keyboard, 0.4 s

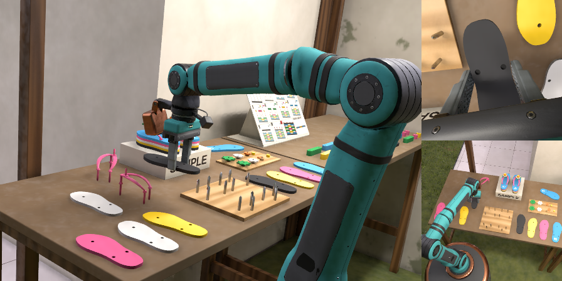R -43 400 1297, -1 100 0, -51 -1 -86, 51. Camera 526, 3 25 97, 99 -11 0

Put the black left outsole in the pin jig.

> d89 f19 w29 e4 x4
